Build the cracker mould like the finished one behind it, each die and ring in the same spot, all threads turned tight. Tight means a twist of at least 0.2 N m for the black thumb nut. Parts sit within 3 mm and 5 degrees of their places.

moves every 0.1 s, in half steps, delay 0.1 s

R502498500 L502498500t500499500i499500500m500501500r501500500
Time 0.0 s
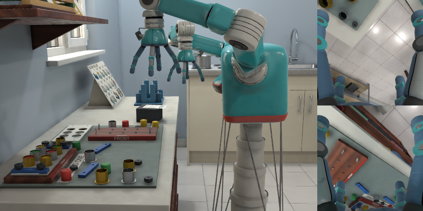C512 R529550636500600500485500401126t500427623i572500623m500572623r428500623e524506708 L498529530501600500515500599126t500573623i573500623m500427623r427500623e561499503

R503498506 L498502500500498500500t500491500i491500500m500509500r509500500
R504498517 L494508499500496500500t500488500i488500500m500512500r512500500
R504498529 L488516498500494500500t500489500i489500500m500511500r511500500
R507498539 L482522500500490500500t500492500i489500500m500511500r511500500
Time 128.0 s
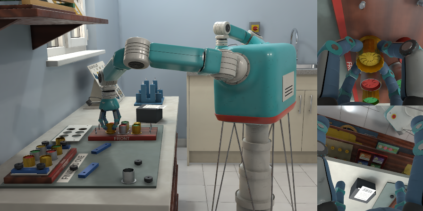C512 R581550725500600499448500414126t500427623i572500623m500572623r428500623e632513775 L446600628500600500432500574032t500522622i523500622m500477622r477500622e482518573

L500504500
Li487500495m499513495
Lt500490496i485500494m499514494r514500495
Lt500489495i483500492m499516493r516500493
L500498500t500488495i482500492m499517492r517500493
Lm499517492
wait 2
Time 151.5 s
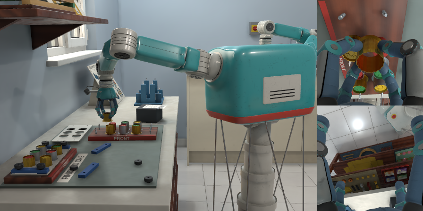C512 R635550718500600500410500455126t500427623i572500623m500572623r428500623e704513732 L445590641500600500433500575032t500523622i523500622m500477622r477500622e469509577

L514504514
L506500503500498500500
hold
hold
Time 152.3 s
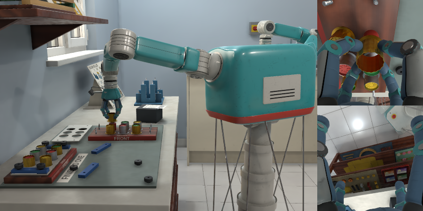C512 R635550718500600500410500455126t500427623i572500623m500572623r428500623e704513732 L446591642500600500432500574032t500523622i523500622m500477622r477500622e468510579

L502538502
L500534500
L500528498
L500520500
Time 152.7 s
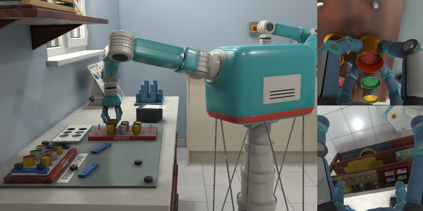C512 R635550718500600500410500455126t500427623i572500623m500572623r428500623e704513732 L446599642500600500432500574032t500523622i523500622m500477622r477500622e467512582

hold
L500500498
Lt500492497i489501496m501512495r512501495
Lt500493497i490501496m501511495r511501495
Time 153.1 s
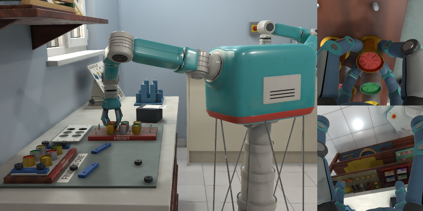C512 R635550718500600500410500455126t500427623i572500623m500572623r428500623e704513732 L446601642500600500432500574032t500523622i523500622m500477622r477500622e466512582

Lt500495498i493501498m501508497r509501497
Lt500498499i497500499m500503499r503500499
Lt500501500i501500500m500499500r499500500
Lt500502500i502500500m500498500r498500500
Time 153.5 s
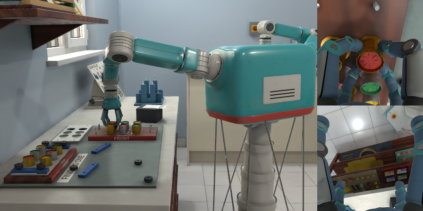C512 R635550718500600500410500455126t500427623i572500623m500572623r428500623e704513732 L446601642500600500432500574035t500525622i524500622m500476622r476500623e466512582

Lt500503500i503500500m500497500r497500500
Lt500504500i504500500m500496500r496500500
L502498500t500507500i507500500m500492500r492500500
Lt500506501i507500501m500493501
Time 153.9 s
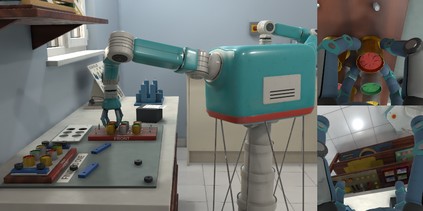C512 R635550718500600500410500455126t500427623i572500623m500572623r428500623e704513732 L446601642500600500432500574043t500529622i528500622m500472622r472500623e466512582

hold
Lt500502501m500497501r497500501
L498494500
L496472499t500501500i501500500m500499500
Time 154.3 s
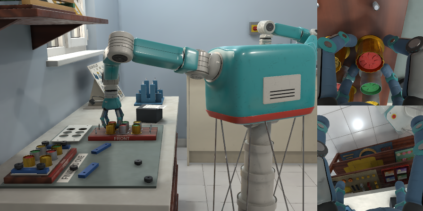C512 R635550718500600500410500455126t500427623i572500623m500572623r428500623e704513732 L446601642500600500432500574053t500533623i533500623m500467623r466500623e466512582

L484452498500498500500
L444450495500486500500
L402462493500472500500
L377478496500452500500
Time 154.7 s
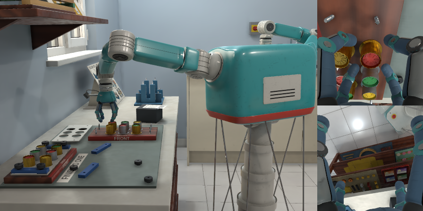C512 R635550718500600500410500455126t500427623i572500623m500572623r428500623e704513732 L431591642500600500422500563054t500534623i534500623m500467623r466500623e466511583

L372492496500436498500
L380500495500426500500
L396504493500428502500
L428510495500444502500e486524559
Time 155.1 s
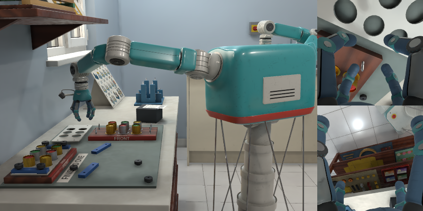C512 R635550718500600500410500455126t500427623i572500623m500572623r428500623e704513732 L409591641500600500402501522054t500534623i534500623m500467623r466500623e462518596

L456514496500462502500
R502498498 L478508497500480502500
hold
hold
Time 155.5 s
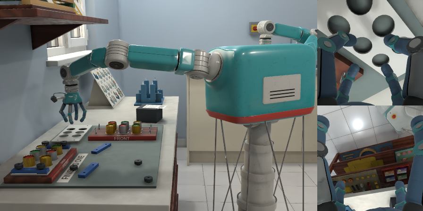C512 R635550718500600500410500455126t500427623i572500623m500572623r428500623e704513732 L403594641500600500400500504054t500534623i534500623m500467623r466500623e461520602

hold
Li501500500
Lt500506502i509500502m500494502r491500502
Lt500518503i526500502m500482503r473500502
Lt500529502i550500492m500469502r450500493
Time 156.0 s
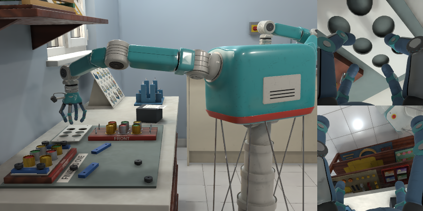C512 R635550718500600500410500455126t500427623i572500623m500572623r428500623e704513732 L403594640500600500400500504066t500540625i542500625m500461625r457500626e461520602

Lt500531498i547500488m500467498r453500488
Lt500522497i533500487r468500487
Lt500512497i516500491m500488497
Li508500494r489500492
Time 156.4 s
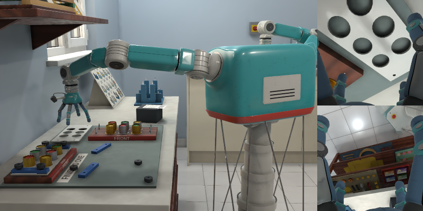C512 R635550718500600500410500455126t500427623i572500623m500572623r428500623e704513732 L403594640500600500400500504126t500571624i588500614m500429624r412500615e461520602

Li505500496r492500494
L500500500i504500497
L496514499
L494530501r499500499
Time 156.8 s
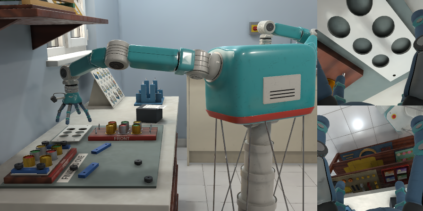C512 R635550718500600500410500455126t500427623i572500623m500572623r428500623e704513732 L403595640500600500400500504126t500573623i594500610m500428623r404500609e461521602

L496542501i501500499
L498546502i501500499
L500542500r499500499
L500532500i502500499
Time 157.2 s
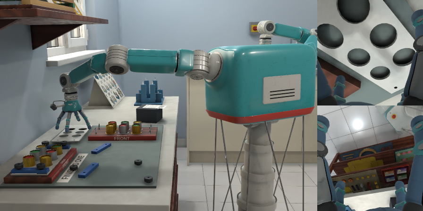C512 R635550718500600500410500455126t500427623i572500623m500572623r428500623e704513732 L402606641500600500400500504126t500573623i595500609m500428623r405500610e460526606

L500524500
L500514498
L502506498
L502500500
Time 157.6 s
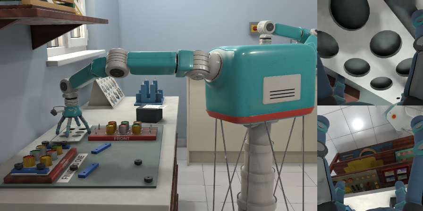C512 R635550718500600500410500455126t500427623i572500623m500572623r428500623e704513732 L402609641500600500400500504126t500573623i597500608m500428623r405500610e460529607

hold
hold
Lt500491500m500508500
Lt500487500m500512500
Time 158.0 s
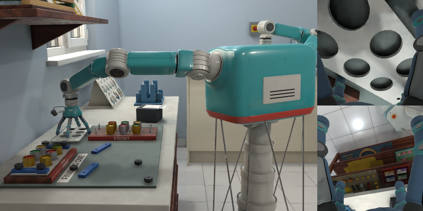C512 R635550718500600500410500455126t500427623i572500623m500572623r428500623e704513732 L402609641500600500400500504126t500571623i597500608m500429624r405500610e460529607

Lt500488500
Lt500492500m500507500
Lt500496502i499500501m500510502r500500499
Lt500485503i497500503m500530503r502500502
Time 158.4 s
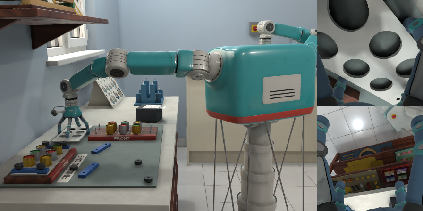C512 R635550718500600500410500455126t500427623i572500623m500572623r428500623e704513732 L402609641500600500400500504112t500562624i596500609m500437623r406500610e460529607

Lt500472502i494500505m500546498r504500504
Lt500470501i494500505m500545497r505500504
Lt500467498i494500505m500546494r506500504
hold
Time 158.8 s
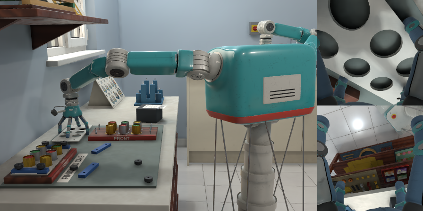C512 R635550718500600500410500455126t500427623i572500623m500572623r428500623e704513732 L402609641500600500400500504109t500562624i592500612m500439624r409500613e460529607

Li495500504r505500504
Lt500468498i493500505m500547494r505500504
L500498498
L500494498
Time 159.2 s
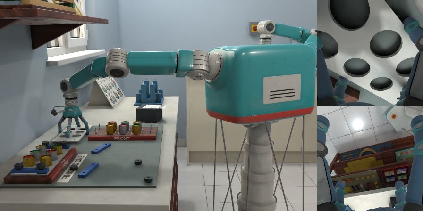C512 R635550718500600500410500455126t500427623i572500623m500572623r428500623e704513732 L402609641500600500400500504109t500561624i591500613m500439624r409500613e460529607

L500480498i495500504r506500504
L500462498
L510440497
L531416496i493500505
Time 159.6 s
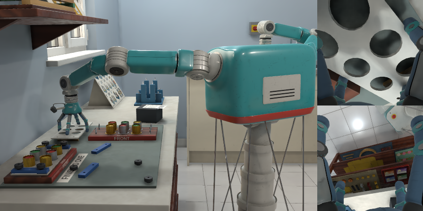C512 R635550718500600500410500455126t500427623i572500623m500572623r428500623e704513732 L404600641500600500400500504109t500562624i591500613m500439624r410500613e460524604

L557420493500508500500
L588450489500524500500
L608478488500544500500
L619492487500574500500
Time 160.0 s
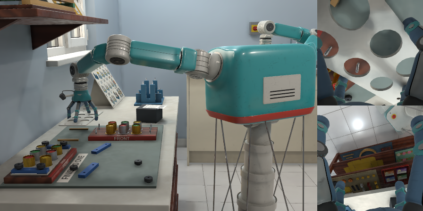C512 R635550718500600500410500455126t500427623i572500623m500572623r428500623e704513732 L423591639499600500404499528109t500562624i591500613m500439624r409500613e465513587

L627496486500600498500
L629498486500610498500
L625500488500610498500
L608506488500610500500
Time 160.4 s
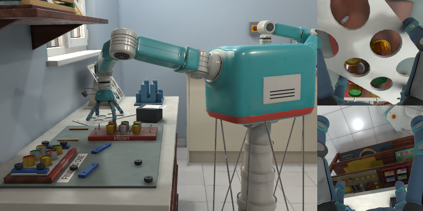C512 R635550718500600500410500455126t500427623i572500623m500572623r428500623e704513732 L446591636499600500445500583109t500561624i591500613m500439624r409500613e470509574

L586514491500602500500
L555522493498576498500
L531522496498550498500
L512512500500524500500
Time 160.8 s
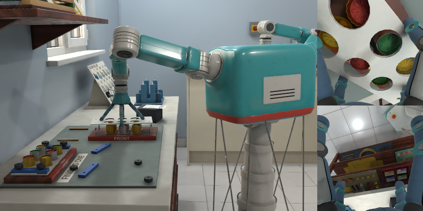C512 R635550718500600500410500455126t500427623i572500623m500572623r428500623e704513732 L459595635500600500501500600109t500562624i591500613m500439624r409500613e472508572

hold
hold
hold
hold
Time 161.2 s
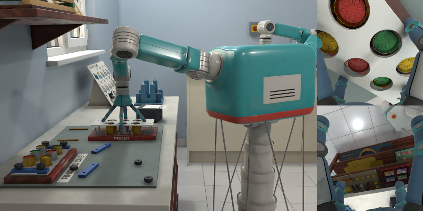C512 R635550718500600500410500455126t500427623i572500623m500572623r428500623e704513732 L460596635500600500504500600109t500561624i591500613m500439624r409500613e472508572

hold
hold
hold
L502500500
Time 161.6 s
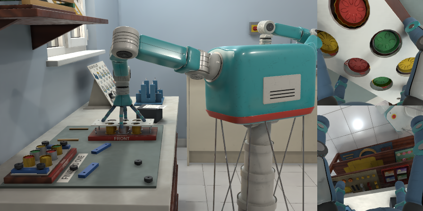C512 R635550718500600500410500455126t500427623i572500623m500572623r428500623e704513732 L460596635500600500504500600109t500562624i591500613m500439624r409500613e472508572

L502502500
L502512498
L502520498
L502524498
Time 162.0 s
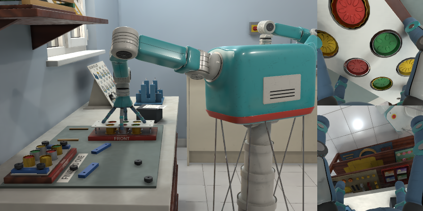C512 R635550718500600500410500455126t500427623i572500623m500572623r428500623e704513732 L460600635500600500504500600109t500562624i591500613m500439624r409500613e471509574

L500522498
L500518500
L500514500
L500508500
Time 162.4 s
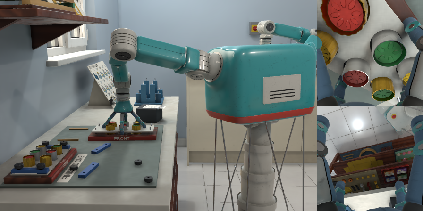C512 R635550718500600500410500455126t500427623i572500623m500572623r428500623e704513732 L460604635500600500504500600109t500561624i591500613m500439624r409500613e469510576

hold
hold
L500498500500500500500
hold
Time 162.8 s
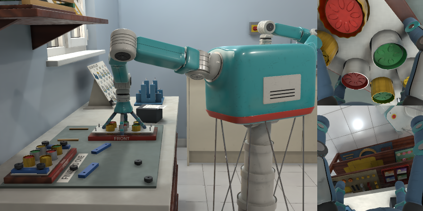C512 R635550718500600500410500455126t500427623i572500623m500572623r428500623e704513732 L460604635500600499504501600109t500561624i591500613m500439624r409500613e469510576

hold
hold
Lt500473499i496500503m500541496r504500503
Lt500489501i498500501m500517501r502500501
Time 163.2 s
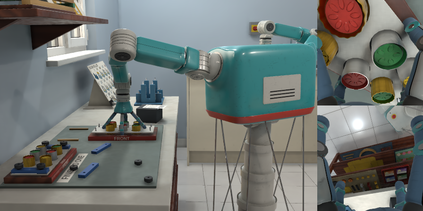C512 R635550718500600500410500455126t500427623i572500623m500572623r428500623e704513732 L460604635500600499504501600109t500562624i591500613m500439624r409500613e469510576

Lt500501500i499500500m500499500r501500500
Lt500502500i499500500m500498500r501500500
Lt500503500i499500501m500497501r501500501
Lt500503500i498500502m500497501
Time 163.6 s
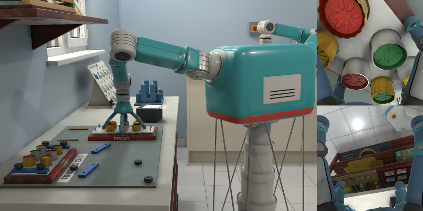C512 R635550718500600500410500455126t500427623i572500623m500572623r428500623e704513732 L460604635499600499504501600115t500564624i590500613m500435624r410500613e469510576

Lt500509500i502500499m500494500r498500499
L500498498i504500497m500493499r496500497
Li505500496m500493498r495500496
Li504500496m500497499
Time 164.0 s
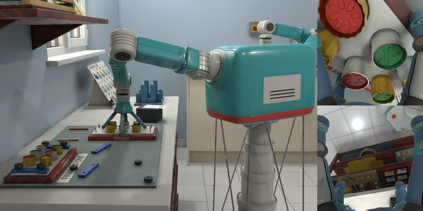C512 R635550718500600500410500455126t500427623i572500623m500572623r428500623e704513732 L460604635499600499504501600126t500573624i594500611m500427623r406500610e469510576

hold
L500484498502500500500i502500498r499500499
L500466498i502500498r499500499
L502450498i502500498
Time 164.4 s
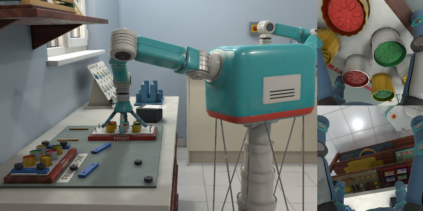C512 R635550718500600500410500455126t500427623i572500623m500572623r428500623e704513732 L460601635499600500504500600126t500573624i593500611m500427623r405500610e470509574

L502442500
L500448500r498500498
L500462498i502500498
L500478498i504500496
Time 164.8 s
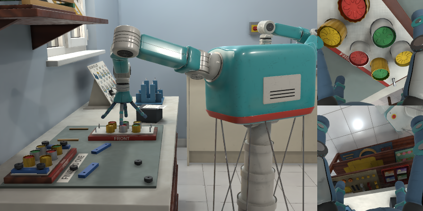C512 R635550718500600500410500455126t500427623i572500623m500572623r428500623e704513732 L460590635499600500504500600126t500573624i592500613m500427623r405500610e473507570

hold
hold
Li503500497
Li501500499r501500500
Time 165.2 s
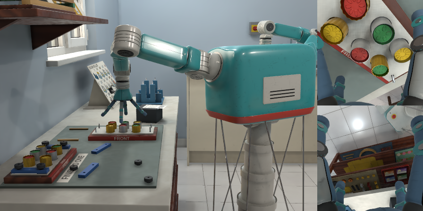C512 R635550718500600500410500455126t500427623i572500623m500572623r428500623e704513732 L460590635499600500504500600126t500573624i592500612m500427623r405500610e473507570

Li495500504r507500506
Li487500508r515500510
Li483500509r518500511
Li486500507r515500508
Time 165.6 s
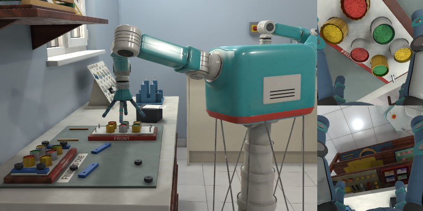C512 R635550718500600500410500455126t500427623i572500623m500572623r428500623e704513732 L460590635499600500504500600126t500573624i578500621m500427623r421500621e473507570

Lr509500504
hold
hold
L499496494500504500500t500497500i497500500m500503500r503500500
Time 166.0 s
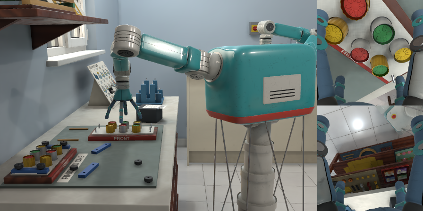C512 R635550718500600500410500455126t500427623i572500623m500572623r428500623e704513732 L460590635499600500504500600126t500573624i573500623m500427623r427500623e473507570

L496496485500510500500t500489500i488500500m500511500r511500500
L493498477500518500500t500488500i488500500m500512500r512500500
L491498473500524500500t500490499i489500499m500511499r511500499
L488498466500528500500t500493499i489500499m500510499r510500499
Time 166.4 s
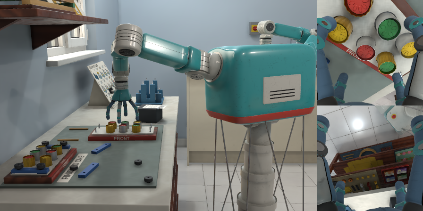C512 R635550718500600500410500455126t500427623i572500623m500572623r428500623e704513732 L458590630500600500519500598106t500560624i559500623m500441623r441500623e475505567

L485498460500528500500t500494500i489500500m500511500r511500500
L484498452500528500500t500495500i487500500m500512500r512500500
L485500448500528500500t500494500i487500500m500513500r513500500
L483500445500528500500t500493500i488500500m500512500r512500500
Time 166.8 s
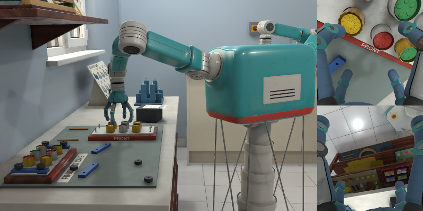C512 R635550718500600500410500455126t500427623i572500623m500572623r428500623e704513732 L455590621500600500537500593088t500554623i547500623m500453623r453500623e480503562

L481498447500528500500t500492500i488500500m500512500r512500500
L481498445500528500500t500491500i495500500m500510500r510500500e526498473
L481498445500528500500t500491500i495500500m500505500r505500500
L481498445500528500500t500491500i496500500m500504500r504500500
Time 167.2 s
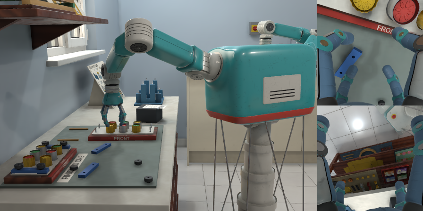C512 R635550718500600500410500455126t500427623i572500623m500572623r428500623e704513732 L451590608500600500557500582064t500542623i537500623m500464623r464500623e486502556

L483500445500528500500t500498499m500504499r504500499
L483500447500528500500t500489497i482500495m500518495r518500495
L482500449500528502500t500495500i499500500m500501500r501500500
L484500456500528502500m500497501r497500501
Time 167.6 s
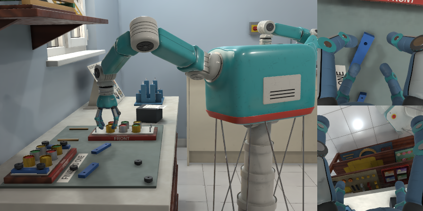C512 R635550718500600500410500455126t500427623i572500623m500572623r428500623e704513732 L447591598500600501571500570046t500534622i527500621m500474621r474500621e490501552

L485500460498528500500t500500501
L488502464498528500500
L490504468500526500500
L493506475500526500500e505508491
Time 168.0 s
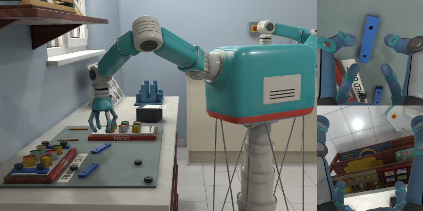C512 R635550718500600500410500455126t500427623i572500623m500572623r428500623e704513732 L445592590500600500584500554054t500534623i533500623m500467623r467500623e492501551

L494506481500526500500
L495508489500522500500
L497506494500514500500
L498502498500508500500
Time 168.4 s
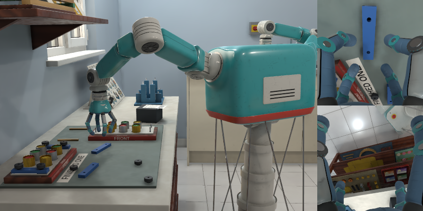C512 R635550718500600500410500455126t500427623i572500623m500572623r428500623e704513732 L443593587500600500592500540054t500534623i534500623m500467623r467500623e492502550

L500500498
hold
hold
L500522502
L498546504
